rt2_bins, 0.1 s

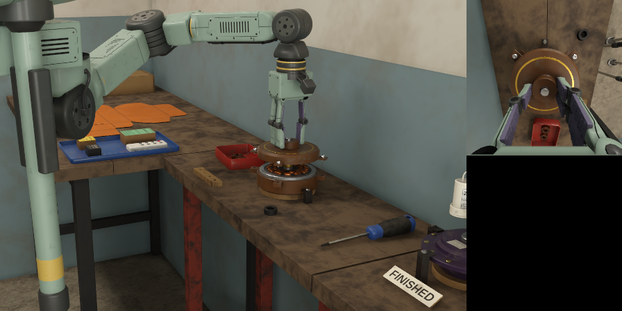R 662 -227 925, 0 0 -100, -93 36 0, 44. Base. Camera -400 -1068 1282, 69 66 -28, 69 -72 0

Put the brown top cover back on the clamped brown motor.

0 128 128 124 128 128 128 181 128 128 128
